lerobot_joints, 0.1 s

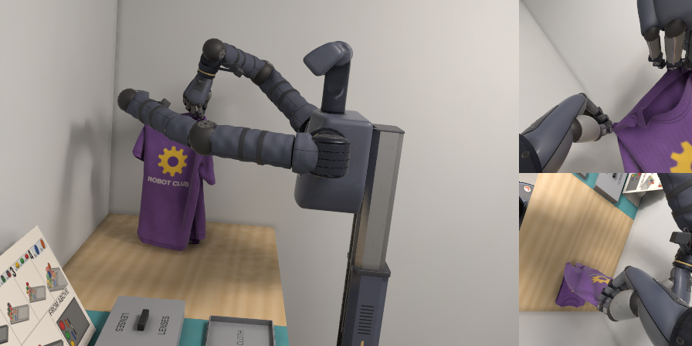R joints 130 41 -98 103 106 -101 -14, 460 -224 1296, 3 -69 -72, 39 67 -63, 0, tips 15 38 125, 20 52 126, 4 48 126, -13 47 122, -28 49 109. L joints 90 -7 -67 34 138 -52 -64, 647 -217 1271, 3 -69 -72, -9 72 -69, 0, tips 14 -45 125, 19 -56 127, 4 -45 124, -13 -47 121, -28 -49 110. Torso joints 774. Base. Camera 228 1734 1536, 1 -98 -21, -100 -3 9
{"right_j1.pos": 129.6, "right_j2.pos": 40.9, "right_j3.pos": -98.3, "right_j4.pos": 102.8, "right_j5.pos": 105.6, "right_j6.pos": -100.9, "right_j7.pos": -13.7, "right_grip.pos": 0, "right_thumb_x.pos": 14.7, "right_thumb_y.pos": 37.5, "right_thumb_z.pos": 124.8, "right_index_x.pos": 19.9, "right_index_y.pos": 51.7, "right_index_z.pos": 125.5, "right_middle_x.pos": 3.8, "right_middle_y.pos": 48.0, "right_middle_z.pos": 125.7, "right_ring_x.pos": -12.9, "right_ring_y.pos": 46.8, "right_ring_z.pos": 121.6, "right_little_x.pos": -28.0, "right_little_y.pos": 49.3, "right_little_z.pos": 109.3, "left_j1.pos": 89.7, "left_j2.pos": -6.8, "left_j3.pos": -66.8, "left_j4.pos": 33.7, "left_j5.pos": 137.5, "left_j6.pos": -51.7, "left_j7.pos": -63.9, "left_grip.pos": 0, "left_thumb_x.pos": 14.2, "left_thumb_y.pos": -44.8, "left_thumb_z.pos": 124.8, "left_index_x.pos": 18.8, "left_index_y.pos": -56.3, "left_index_z.pos": 127.1, "left_middle_x.pos": 3.6, "left_middle_y.pos": -45.0, "left_middle_z.pos": 124.3, "left_ring_x.pos": -12.9, "left_ring_y.pos": -47.3, "left_ring_z.pos": 121.2, "left_little_x.pos": -27.8, "left_little_y.pos": -49.2, "left_little_z.pos": 109.6, "t1.pos": 773.7, "forward.pos": 0.0, "left.pos": 0.0, "turn_left.pos": 0.0}

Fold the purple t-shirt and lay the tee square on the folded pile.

{"right_j1.pos": 126.9, "right_j2.pos": 39.5, "right_j3.pos": -98.8, "right_j4.pos": 105.5, "right_j5.pos": 104.6, "right_j6.pos": -96.9, "right_j7.pos": -9.4, "right_grip.pos": 0, "right_thumb_x.pos": 17.6, "right_thumb_y.pos": 59.9, "right_thumb_z.pos": 116.1, "right_index_x.pos": 19.6, "right_index_y.pos": 39.7, "right_index_z.pos": 120.5, "right_middle_x.pos": 4.6, "right_middle_y.pos": 41.2, "right_middle_z.pos": 122.0, "right_ring_x.pos": -12.9, "right_ring_y.pos": 46.7, "right_ring_z.pos": 121.6, "right_little_x.pos": -27.8, "right_little_y.pos": 49.8, "right_little_z.pos": 109.3, "left_j1.pos": 87.9, "left_j2.pos": -0.8, "left_j3.pos": -72.7, "left_j4.pos": 41.6, "left_j5.pos": 141.8, "left_j6.pos": -48.9, "left_j7.pos": -64.6, "left_grip.pos": 0, "left_thumb_x.pos": 17.1, "left_thumb_y.pos": -66.3, "left_thumb_z.pos": 116.0, "left_index_x.pos": 19.3, "left_index_y.pos": -37.9, "left_index_z.pos": 120.3, "left_middle_x.pos": 4.3, "left_middle_y.pos": -41.1, "left_middle_z.pos": 121.9, "left_ring_x.pos": -12.9, "left_ring_y.pos": -47.2, "left_ring_z.pos": 121.1, "left_little_x.pos": -27.7, "left_little_y.pos": -49.2, "left_little_z.pos": 109.6, "t1.pos": 773.4, "forward.pos": 0.2, "left.pos": 0.0, "turn_left.pos": 0.0}
